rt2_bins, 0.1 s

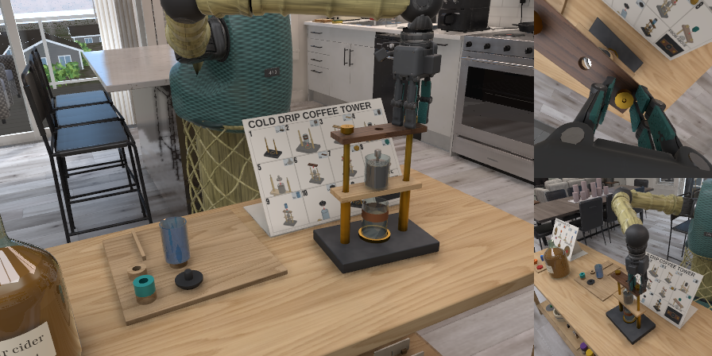R 877 -115 303, 0 0 -100, -14 99 0, 36. Camera 1494 -894 571, -77 51 -38, 57 82 -5

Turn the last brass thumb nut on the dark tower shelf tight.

0 129 128 128 128 127 131 172
